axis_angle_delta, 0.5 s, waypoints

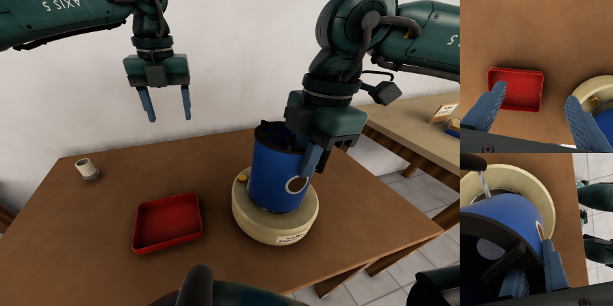R 322 -176 224, -6 4 -100, -99 -11 6, 16. L 497 69 256, 0 1 -100, 0 -100 -1, 69. Base. Head -9 39. Camera 115 -13 440, 77 -12 -63, -15 -99 0

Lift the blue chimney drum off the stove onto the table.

right position: 0.2 -1.0 9.7; rotation: -0.19 -0.98 -0.04 2.0; gripper: 0.0
left position: -0.6 -1.1 -0.2; gripper: 7.0
base: 0.0 0.0 0.0
